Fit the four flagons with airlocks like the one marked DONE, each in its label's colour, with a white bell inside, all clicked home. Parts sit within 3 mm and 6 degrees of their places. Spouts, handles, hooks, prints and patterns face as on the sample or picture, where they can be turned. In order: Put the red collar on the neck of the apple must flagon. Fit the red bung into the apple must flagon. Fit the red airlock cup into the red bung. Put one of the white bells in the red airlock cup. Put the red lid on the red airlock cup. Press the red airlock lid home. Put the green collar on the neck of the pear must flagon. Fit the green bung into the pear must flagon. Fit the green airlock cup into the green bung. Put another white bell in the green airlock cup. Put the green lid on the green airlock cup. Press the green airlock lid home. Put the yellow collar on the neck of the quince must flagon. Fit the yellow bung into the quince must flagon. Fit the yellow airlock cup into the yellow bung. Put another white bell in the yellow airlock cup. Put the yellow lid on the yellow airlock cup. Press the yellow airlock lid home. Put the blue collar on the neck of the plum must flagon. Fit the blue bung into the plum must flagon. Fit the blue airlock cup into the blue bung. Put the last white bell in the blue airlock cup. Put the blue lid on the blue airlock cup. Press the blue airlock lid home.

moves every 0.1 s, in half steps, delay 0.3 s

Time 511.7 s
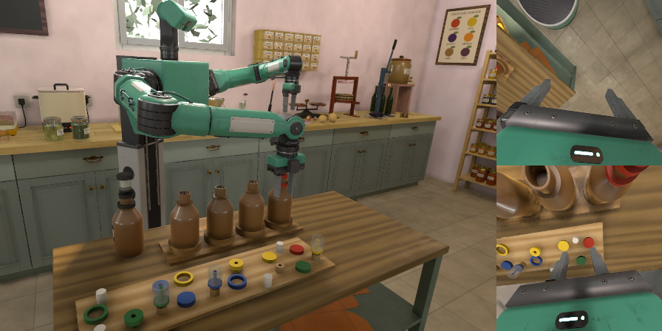C517 R533604482500600500585500552043e445537454 L553555646500600500542500591110e516514730

R499582488
R499562497
R498544499
R497526501500502500500
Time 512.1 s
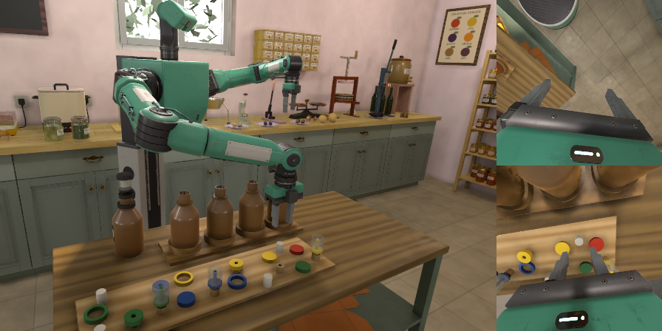C517 R533625477500600500585501552043e445546456 L553555646500600500542500591110e516514730

R498512499
hold
R497500501
hold
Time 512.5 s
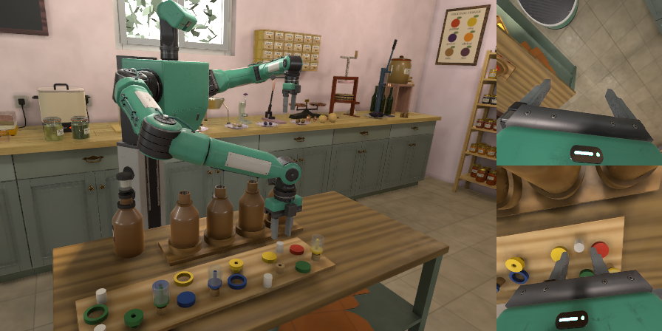C517 R533631476500600499586501552043e445549457 L553555647500600500542500591110e516514730

hold
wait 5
R497512501
R497526501
R497530501
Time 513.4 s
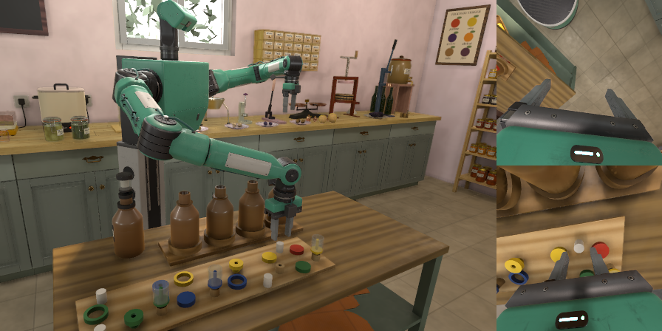C517 R533632477500600499586501552043e445549457 L553555647500600500542500591110e516514730

R498520499
R498512499
hold
R497500501
